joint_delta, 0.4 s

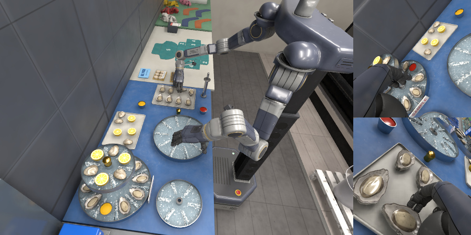R joints 48 50 -75 35 91 -78 -115, 476 -312 26, 0 0 -100, -4 100 0, 49, tips 15 14 124, 24 78 125, 6 78 125, -10 40 66, -21 39 60. L joints 66 31 -22 110 48 -110 -36, 393 389 304, 0 0 -100, -94 34 0, 96, tips 15 12 123, 21 -106 124, 4 -106 125, -13 -107 122, -28 -104 102. Torso joints 725. Base. Camera 442 818 910, 2 -68 -73, -99 -10 6

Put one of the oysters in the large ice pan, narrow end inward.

R495499502492502502495482t500500500i500499501m500496500r500500500l500500500 L499501499499499501501500 B500500500
